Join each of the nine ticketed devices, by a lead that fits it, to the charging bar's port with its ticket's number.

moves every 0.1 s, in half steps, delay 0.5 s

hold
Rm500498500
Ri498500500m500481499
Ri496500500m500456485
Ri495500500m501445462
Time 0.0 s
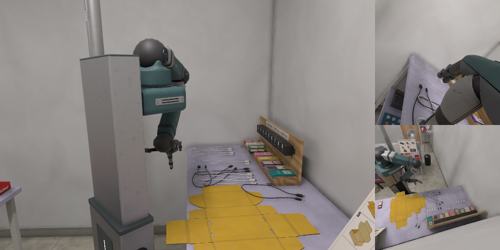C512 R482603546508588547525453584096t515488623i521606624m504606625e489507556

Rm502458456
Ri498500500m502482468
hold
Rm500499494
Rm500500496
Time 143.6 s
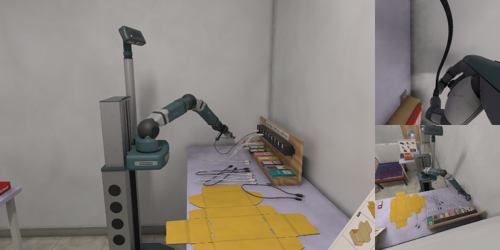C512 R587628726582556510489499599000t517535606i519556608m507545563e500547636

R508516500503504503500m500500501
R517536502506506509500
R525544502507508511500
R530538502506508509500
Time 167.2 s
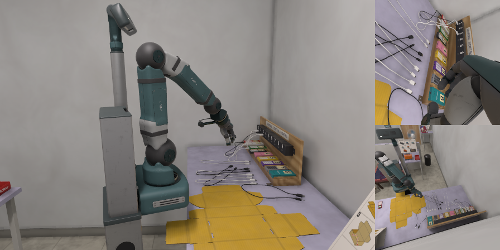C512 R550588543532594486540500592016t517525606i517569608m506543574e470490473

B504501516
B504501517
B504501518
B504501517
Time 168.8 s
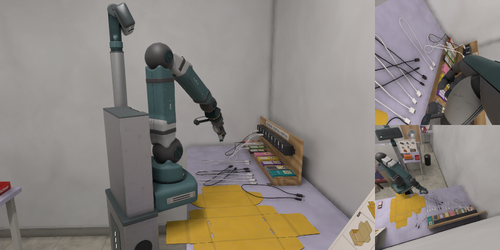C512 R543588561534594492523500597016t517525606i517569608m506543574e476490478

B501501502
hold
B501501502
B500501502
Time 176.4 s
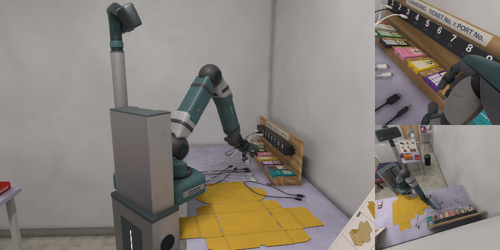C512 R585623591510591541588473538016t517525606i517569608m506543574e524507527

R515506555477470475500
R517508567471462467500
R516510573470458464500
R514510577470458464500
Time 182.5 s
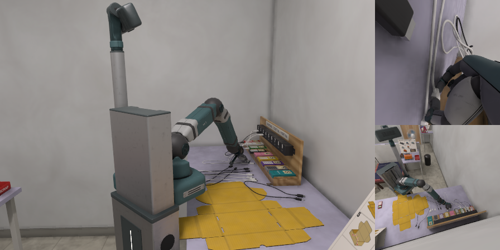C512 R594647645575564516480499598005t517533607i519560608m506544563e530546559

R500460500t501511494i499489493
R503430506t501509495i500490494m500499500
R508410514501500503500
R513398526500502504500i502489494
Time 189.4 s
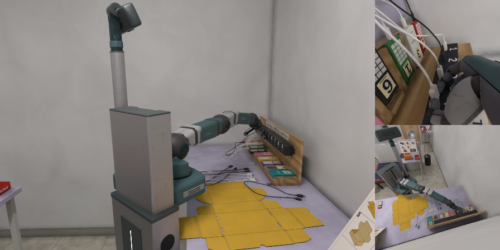C512 R625611661562578510506483598005t517532607i520559608m506545563e539567558

Ri502489493
Ri500490494m500500501
hold
hold
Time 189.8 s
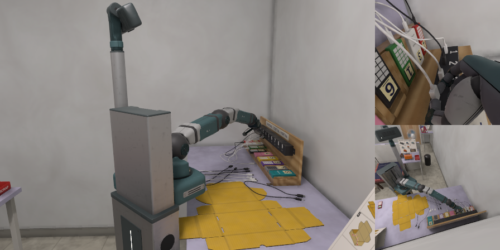C512 R622612661562578510505483598005t515532607i518560609m506545563e537559558

R504502500501500498500i503489493
R512504500502500497500
R516504500501500494500
R516502500501500494500i500490494
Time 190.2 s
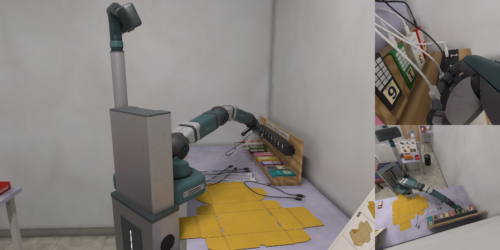C512 R620612661562577511504483598005t514533607i518560609m506545562e536556558

R516502500
R514502499
R509500501
Rt502510495i500489494
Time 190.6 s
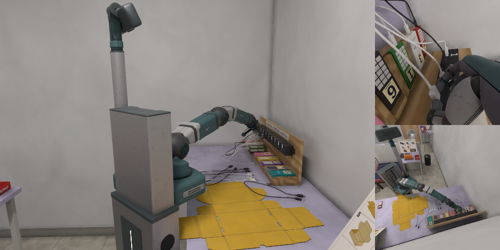C512 R621612661563577511504482598005t514533607i521560608m506545562e537557558

Rt502512494i500487493
Rt503514492i501485491
Rt503517491i503482489
R498500499t502519489i504480487
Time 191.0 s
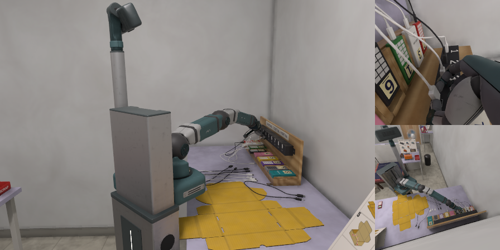C512 R624613662565575512503482598005t514533607i520560608m506545562e538562558

R488500500i504480486
R486498501500498500500i503481487
R487494499t502514492i503484490m500500499
Rt501510495i502488493
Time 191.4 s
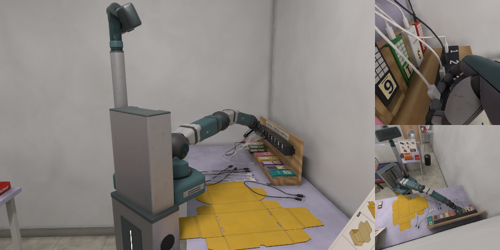C512 R624612662565575512503482598005t515533607i518560608m506545562e538562558

Rt501509495i502489493
hold
Rm500500501
R498498499
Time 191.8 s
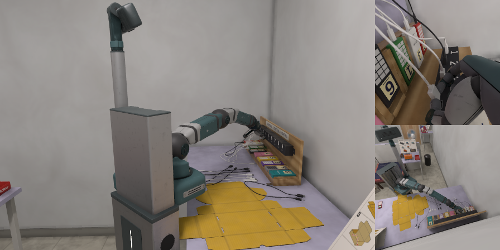C512 R623612662565575512503481598005t515533607i518560609m506545562e537559558

R491490499500498500500
R479480500501498498500
R470472499499496497500
R466466499499494497500
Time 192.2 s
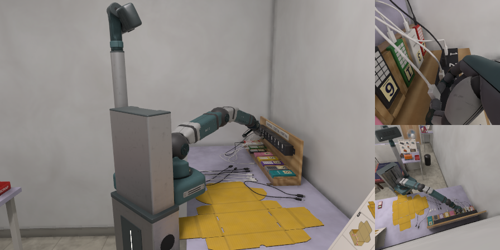C512 R622612661565575512503481598005t515533607i518560609m506545562e537557558

R469468498499494497500
R476476498
R487488499498498499500
R497496501
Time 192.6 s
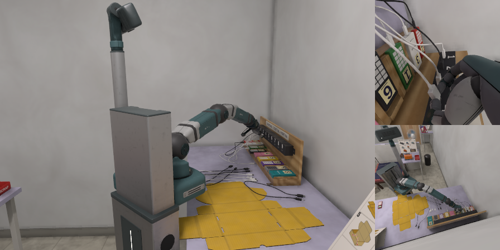C512 R619609661566574514501481598005t515533607i518560609m506545562e536553557

R500500500
hold
R497500501
R484506504500498500500
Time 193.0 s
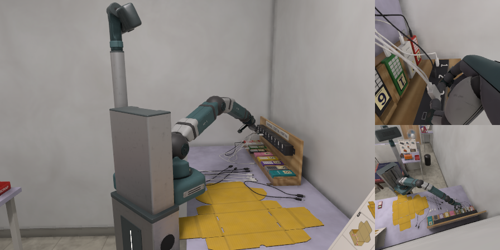C512 R613603661567573515497482598005t515533607i518560609m506545562e532543556

R465514510498494499500
R438524515496488495500
R416534518494484494500
R408538516494484494500
R405538517496482495500
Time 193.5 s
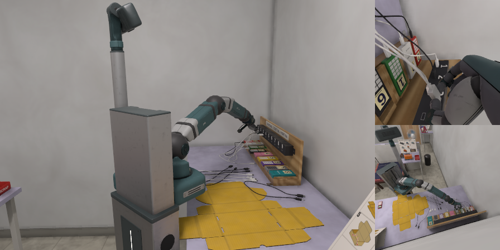C512 R613603661567573515497482598005t515533607i518560609m506545562e532543556

R402540513494482494500
R401540512494482494500
R403540509495482493500
R402540506495482493500
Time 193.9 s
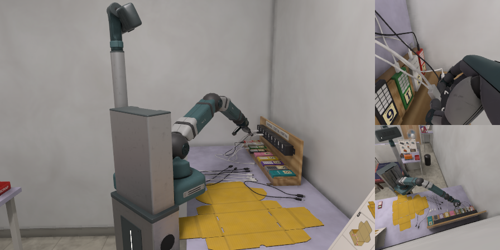C512 R601608664567571518489485598005t515533607i518560609m506545562e527539557

R401540503496482495500
R402540502494482494500
R402542499495482493500t500509496i503488493
R405544496497482494500
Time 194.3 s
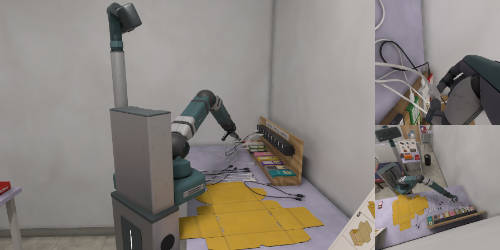C512 R580616668568569525475490596005t515533607i518560609m506545562e520536559

R427552499497486494500
R455560506496490495500
R489558515i499490494
R517554519
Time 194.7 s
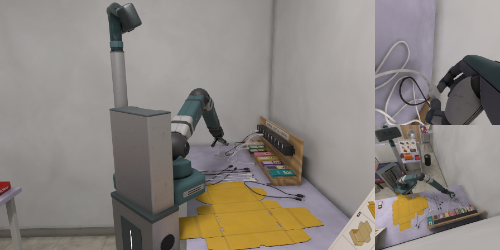C512 R559625669567567531462495592005t515533607i518560609m506545562e513534562

R526546515500502500500
R517538510500502500500i502488493
R507522504
hold
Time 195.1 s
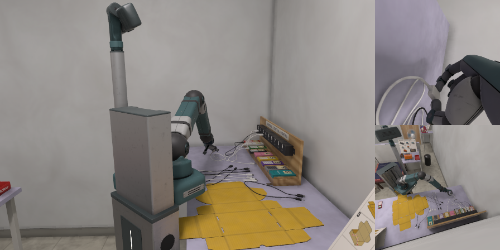C512 R544636669567564537452499588005t514533607i521559609m506545562e507538565

Rt505512493
Rt505514493i503486492
Rt505515492i503485491
Rt504512494i503489494m500499502
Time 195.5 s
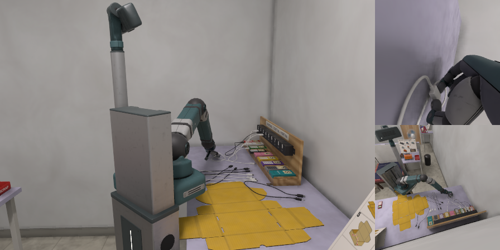C512 R548646672567564536453500588005t514533607i518560609m506545562e510548569

Rt503505497i500496497m500498507
Rt502499499i499502499m500500508
Rt501498500i498503500m500499509
Rt501498500i498503500m500500506
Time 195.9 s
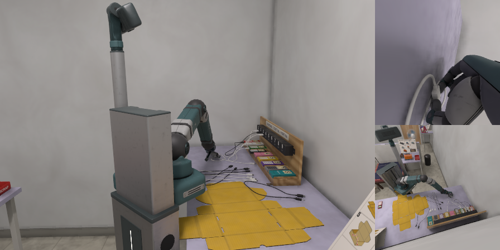C512 R548647672567564536453500588005t515532607i518560608m506545562e510548569

Ri498503500
R497504498t502499500i499503500
R493502496i499503500
R493502496t502499501
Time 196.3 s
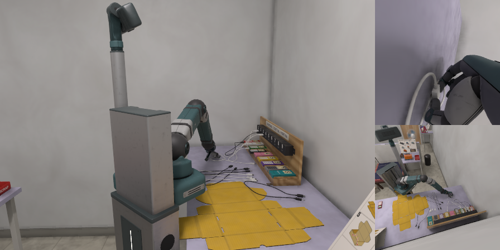C512 R548647672567564536453499588005t517532606i519560608m506544568e510548569

hold
hold
R499502497500500500500t501502499i500498499m500500499
R499500497t501508497i501492497m500500497
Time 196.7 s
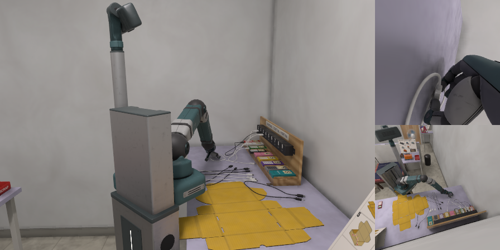C512 R548647672567564536453500588007t517531606i518562607m506544574e510548569

Rt502515493i503486493
Rt503518491i504483491m500500497
Rt502514494i502488494m500500497
Rt502514494m500500497
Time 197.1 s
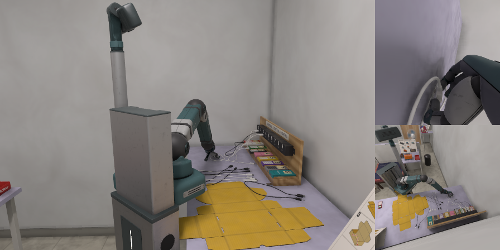C512 R547647672567564537453500588008t517531606i518564607m506544574e509548569

Ri502488493
Rt501507497i502492495m500500499
Rt499496502i499502499m500499503
Rt499489501i495510500m500499505
